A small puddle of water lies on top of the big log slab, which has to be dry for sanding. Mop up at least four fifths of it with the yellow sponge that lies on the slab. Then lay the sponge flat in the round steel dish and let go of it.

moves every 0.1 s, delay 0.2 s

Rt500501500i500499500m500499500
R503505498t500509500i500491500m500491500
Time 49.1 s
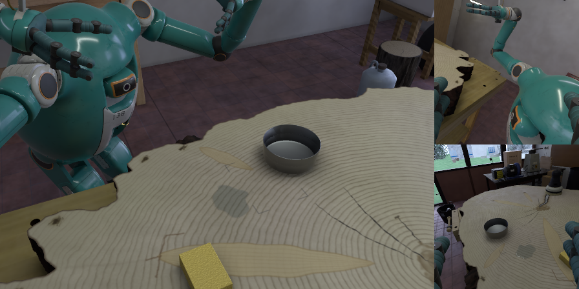C539 R447567407596529502501503400126t500425646i512574647m488574647e372616378 L488590516430507429432466565126t500575645i512426647m488426647e503649585

R508514496t500512500i500488500m500488500
R514525492500501500500t500511500i500489500m500489500
R519535489500501501500t500508499i500490499m500490499
R522541486501502501500t500506500i500490500m500490500
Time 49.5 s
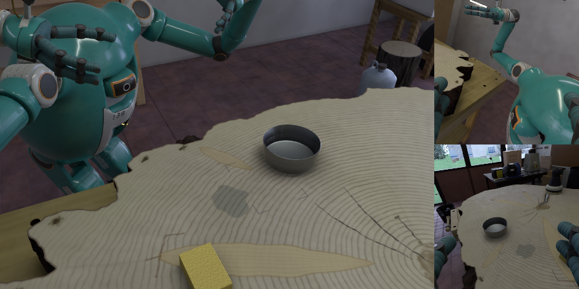C539 R450573405596529501500503400108t500436646i512562647m488562647e373622378 L488590516430507429432466565126t500575645i512426647m488426647e503649585

R524544484501504502500t500506500i500496500m500496500
R525544482502506503500t500506500i500496500m500496500
R526543479502509504500t500499500i500497500m500497500
R526539477503512506500t500508501i500488500m500488500
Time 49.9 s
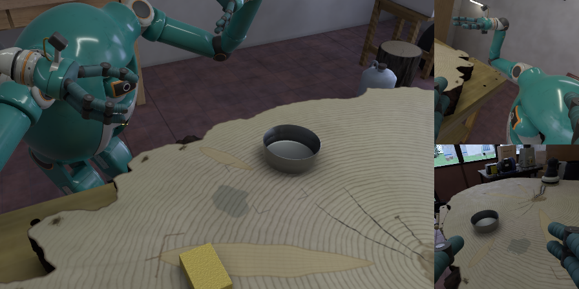C539 R460591398595532496495505400093t500444646i512554647m488554647e372636380 L488590516430507429432466565126t500575645i512426647m488426647e503649585

R524535476504514507500t500502500i500499500m500499500
R522530475504515508500t500509500i500495500m500495500
R520526475504516508500t500499499i500504500m500504500
R518521477504516508500
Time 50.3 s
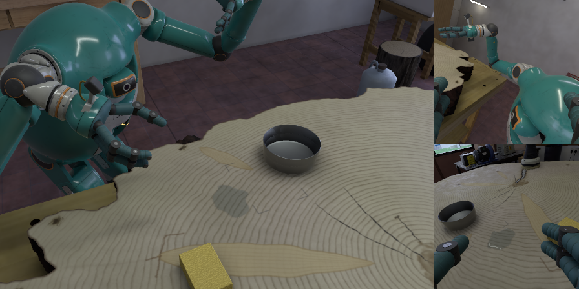C539 R471607387588542480474508404083t500449646i512549647m488549647e371636381 L488590516430507429432466565126t500575645i512426647m488426647e503649585

R516518478504516508500
R515515479504516508500
R514514480505515507500
R513512479505515507500
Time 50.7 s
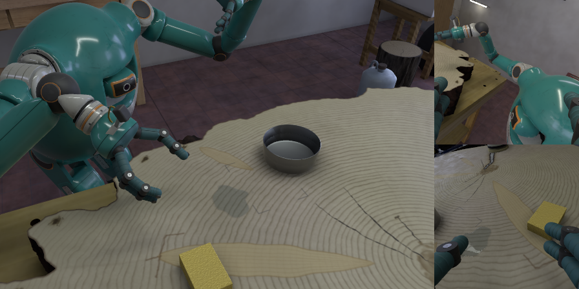C539 R478615377576554463451510413087t500447646i512551647m488551647e374625378 L488590516430507429432466565126t500575645i512426647m488426647e503649585

R512511479504516508500
R512509479504516508500
R511508478504516508500
R510509479504516508500
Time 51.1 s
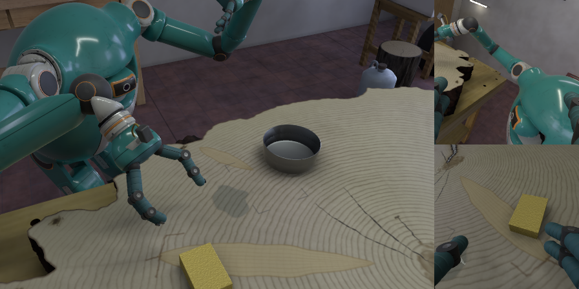C539 R483620368559564451431509428087t500447645i512551647m488551647e382610376 L488590516430507429432466565126t500575645i512426647m488426647e503649585

R511508480504515508500
R511506482504514507500
R510505483504514507500
R508504487503511505500
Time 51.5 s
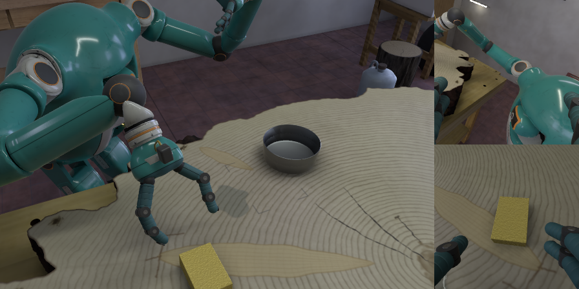C539 R487624359539574445416504446087t500447645i512551647m488551647e398612376 L488590515430507429432466565126t500575645i512426647m488426647e503649585

R506503491502508504500
R503502494500505502500
R501501498500502501500
hold
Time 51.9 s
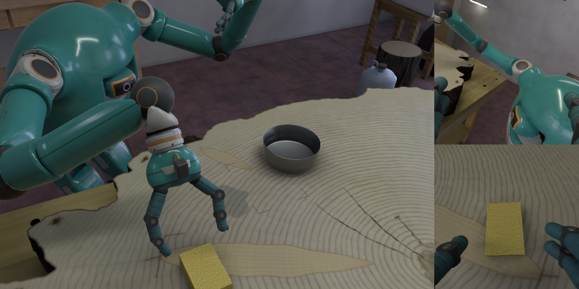C539 R489625354527578443409500458087t500447645i512551647m488551647e407613378 L488590516430507429432466565126t500575645i512426647m488426647e503649585

hold
R500501499t500503500
R503506495t500505500i500499500m500499500
R506512491t500511500i500494500m500494500
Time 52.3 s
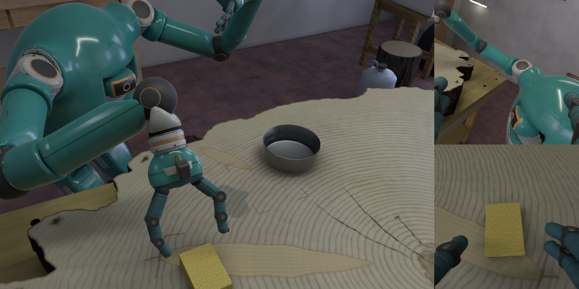C539 R489625354526578443409500458086t500447645i512551647m488551647e408613378 L488590516430507429432466565126t500575645i512426647m488426647e503649585

R509517488t500501500i500499500m500499500
R509519486t500508500i500493500m500493500
R507519487t500498500i500499500m500499500
R506517488t500503500i500495500m500495500
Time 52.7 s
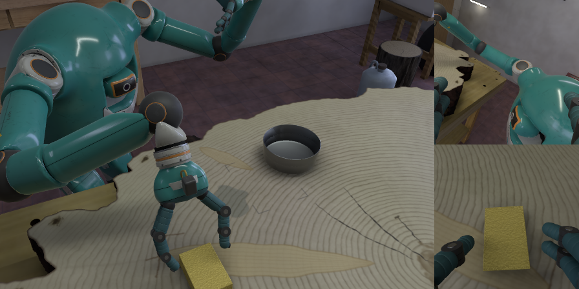C539 R493632349526578443409500458077t500454646i512548647m488548647e409616378 L488590516430507429432466565126t500575645i512426647m488426647e503649585

R505513490t500496500i500501500m500501500
R504511492
R502507495
hold
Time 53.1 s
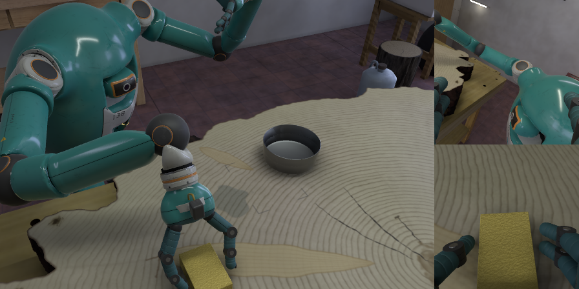C539 R495638345526578443409500458075t500453646i512546647m488546647e409618379 L488590516430507429432466565126t500575645i512426647m488426647e503649585

hold
hold
Rt500509500i500492500m500492500
Rt500512500i500489500m500489500
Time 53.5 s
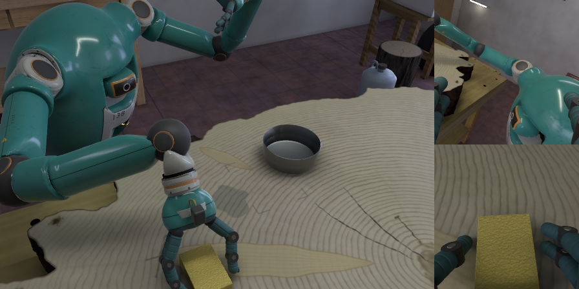C539 R495639344526578443409500458077t500452646i512546647m488546647e409618379 L488590516430507429432466565126t500575645i512426647m488426647e503649585

Rt500511500i500488500m500488500
Rt500511500i500488500m500488500
Rt500503499i500497499m500497499
Rt500507499i500496499m500495499
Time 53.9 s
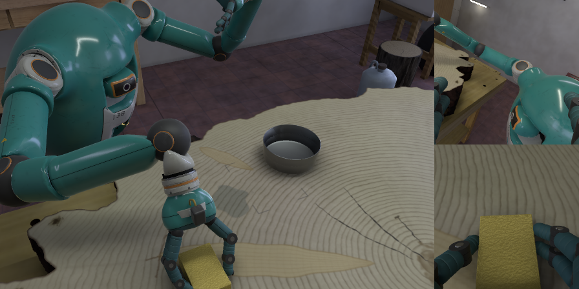C539 R495639344526578443409500458054t500464646i512535647m488535647e409618379 L488590516430507429432466565126t500575645i512426647m488426647e503649585

R501495502t500507499i500495499m500495499
R502487505
R504481514500497500500m500495499
R507480526500492500500t500505499i500496499m500494499
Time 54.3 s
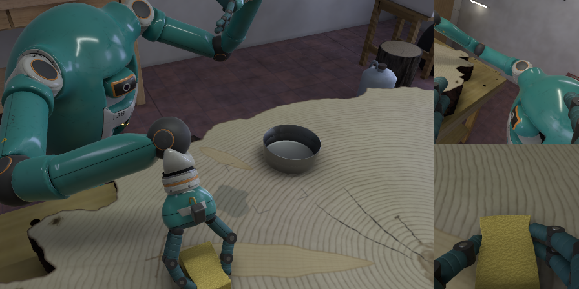C539 R496636345526578443409500458047t500468645i512531646m488533647e410617379 L488590515430507429432466565126t500575645i512426647m488426647e503649585

R510485536500488500500t500505499
R512493543500485500500t500505499i500496500
R513499546500484500500t500505499
R513501547500483500500t500505499
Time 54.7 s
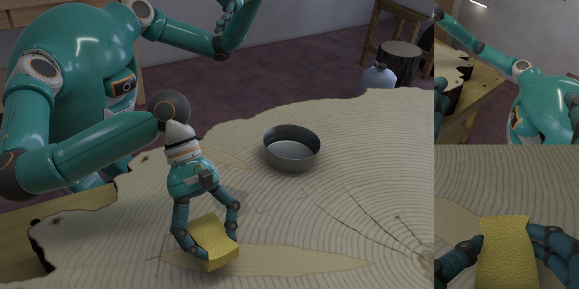C539 R500630360535578448417500444044t500469645i512530646m488531646e412616379 L488590516430507429432466565126t500575645i512426647m488426647e503649585

R513501546501483500500t500505499m500495499e509507503
R514500547501483500500t500505499i500497499e512508504
R514500546500483500500e513506505
R513501546500483500500e514505506
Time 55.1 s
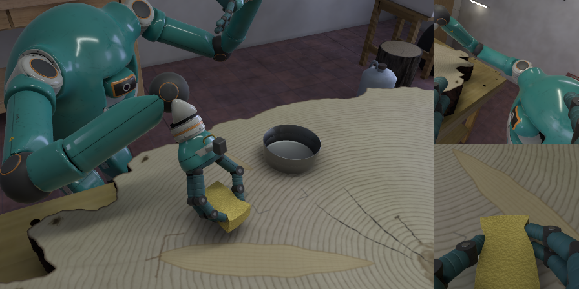C539 R506630381547578458434500425042t500470645i512529646m488530646e416618380 L488590515430507429432466565126t500575645i512426647m488426647e503649585

R511507539501485500500
R507516526501490500500
R504520514500494500500m500496500
R502519505
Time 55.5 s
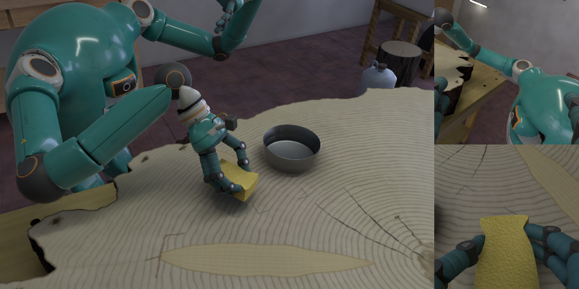C539 R511633397555578469451500413041t500470645i512528646m488530646e420621382 L488590516430507429432466565126t500575645i512426647m488426647e503649585

R500513501
R499506500
Ri500498500
hold
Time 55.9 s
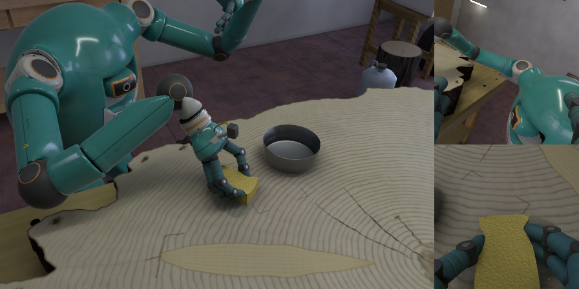C539 R511639399556577470453500412041t500470645i512528646m488530647e419624382 L488590516430507429432466565126t500575645i512426647m488426647e503649585

Rt500504500
R499500496
R496500490t500503500
R493500486i500498500
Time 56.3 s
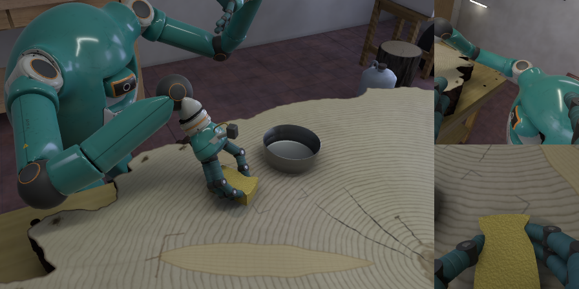C539 R511639398556578470453500412042t500470645i512528646m488530647e419624382 L488590516430507429432466565126t500575645i512426647m488426647e503649585

R491501484i500499500m500498500
R491500483t500503499
R491500483t500502500i500499500
R495500483
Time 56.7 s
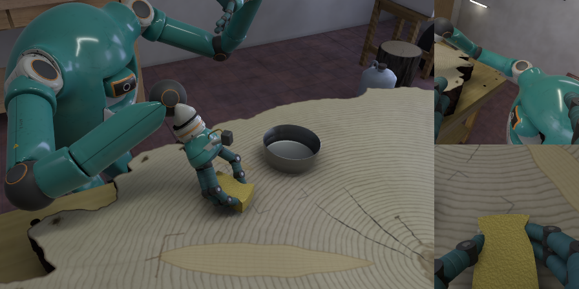C539 R508639392556578470453500412042t500470646i512529646m488530647e412623380 L488590516430507429432466565126t500575645i512426647m488426647e503649585

R501501484
R506501490
R511500499
R513500508
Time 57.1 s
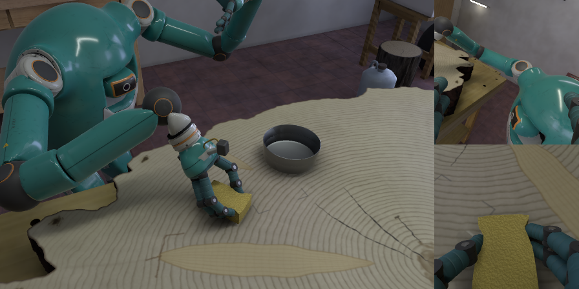C539 R507639385556578470453500412044t500468646i512529647m488530647e410622379 L488590516430507429432466565126t500575645i512426647m488426647e503649585

R512500513
R510501516
R509501517t500503499
R508500517
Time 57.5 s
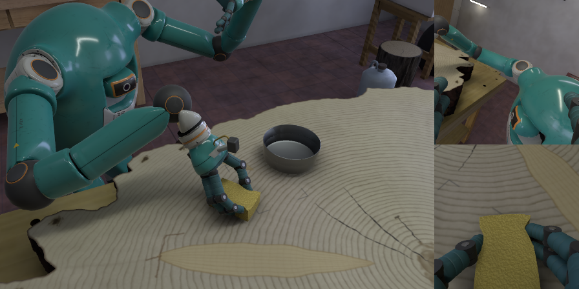C539 R512639390556578470453500412044t500469646i512529647m488531647e416623381 L488590516430507429432466565126t500575645i512426647m488426647e503649585

R508500515
R506500511t500504499
Rt500505499i500497499m500496499
hold
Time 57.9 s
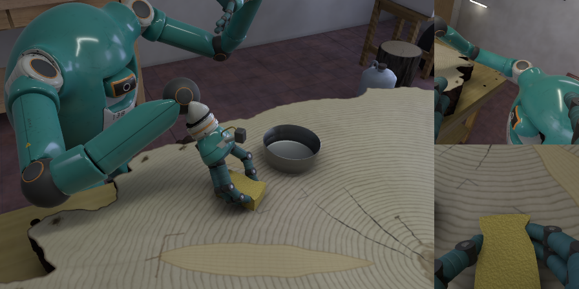C539 R515639396556578470453500412044t500469646i512529647m488531647e421624383 L488590516430507429432466565126t500575645i512426647m488426647e503649585

R500500500t500505499m500495499
hold
R501496501m500496499
R501488501
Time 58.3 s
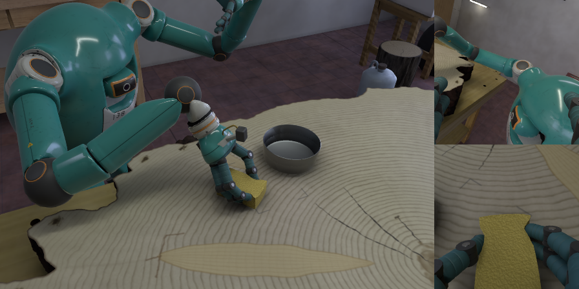C539 R515639397556578470453500412042t500470645i512529646m488530647e422624383 L488590516430507429432466565126t500575645i512426647m488426647e503649585

R502478502
R503471504i500498500
R507469509
R512471516
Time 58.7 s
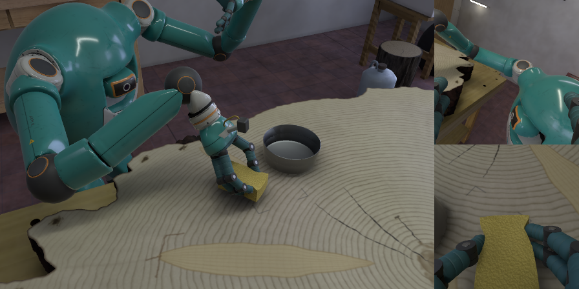C539 R516630398556578470453500412042t500470645i512529646m488530647e425620384 L488590516430507429432466565126t500575645i512426647m488426647e503649585

R519479525t500503500
R525488533m500497500
R528496538500499500500e536498526
R529498540
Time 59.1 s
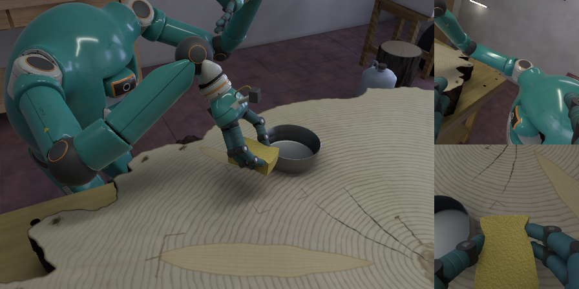C539 R524621408555578471453500412043t500469646i512529646m488530647e437615391 L488590516430507429432466565126t500575645i512426647m488426647e503649585

R528499538t500503499
R525498534i500499500m500497499
R520499527500499499500t500502499
R515499519
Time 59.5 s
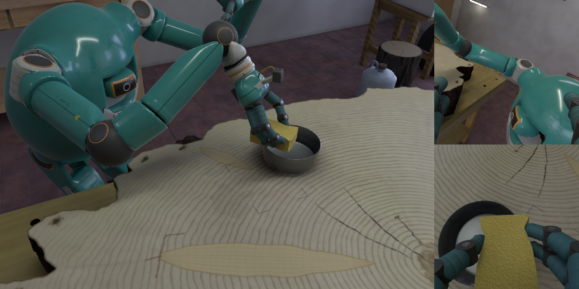C539 R536621424555578471454500411043t500469646i512529647m488530647e451613403 L488590516430507429432466565126t500575645i512426647m488426647e503649585

R509500511t500504499i500498499
R503499504t500507499i500496499m500495499
hold
Rm500494499
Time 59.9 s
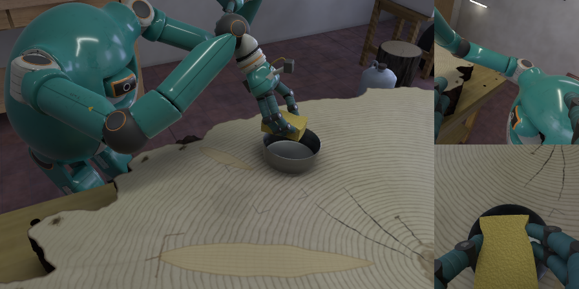C539 R540620430556578471455500411043t500469645i512529646m488530647e455612408 L488590516430507429432466565126t500575645i512426647m488426647e503649585

Rm500495500
Rt500504499i500498500m500496500
R504502498t500502500i500499500m500497500
R511506494m500498499
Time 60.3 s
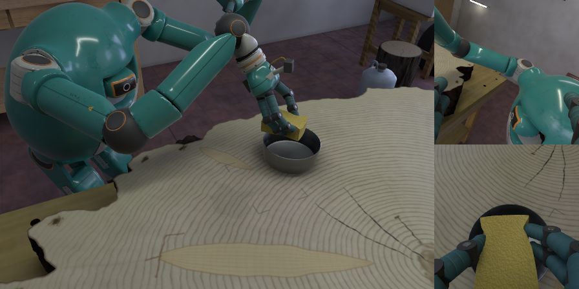C539 R540620430556578471455500411041t500471645i512528646m488529647e455612407 L488590516430507429432466565126t500575645i512426647m488426647e503649585

R515511492
R513515492t500502499i500499500
R508518495
R503518498
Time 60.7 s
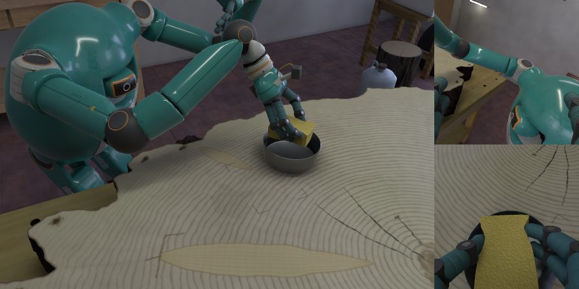C539 R545624427556578472455500411043t500469646i512529647m488530647e455613409 L488590516430507429432466565126t500575645i512426647m488426647e503649585

R500518500
R500518500t500506499i500497499m500495499
R500517500t500507499i500496499
R500516500m500494499e498512500
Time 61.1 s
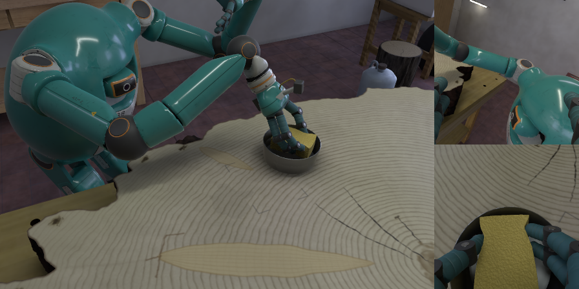C539 R546632426556578471455500411043t500469646i512529647m488530647e454617408 L488590516430507429432466565126t500575645i512426647m488426647e503649585

R500512500m500495500
Rt500504499i500498500m500496500
Rt500502499m500497500
Ri500499500
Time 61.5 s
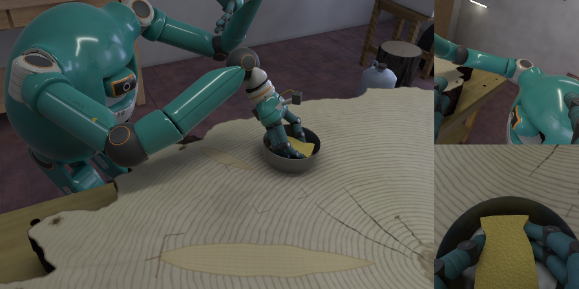C539 R546637426556578471455500411040t500471646i512528646m488529647e454621408 L488590516430507429432466565126t500575645i512426647m488426647e502649585

Rt500502500m500497500
R500500500t500501500i500500499m500499500
Rt500497500i500505500m500503499
Rt500492500i500510500m500508499
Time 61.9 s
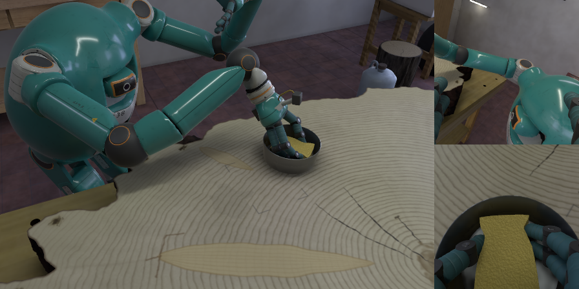C539 R546637426556578471455500411043t500469646i512529646m488530647e454621408 L488590516430507429432466565126t500575645i512426647m488426647e502649585

Rt500491499i500510500m500509499
Rt500492500i500508500m500508500
Ri500504500m500506500
Rt500496500m500506500
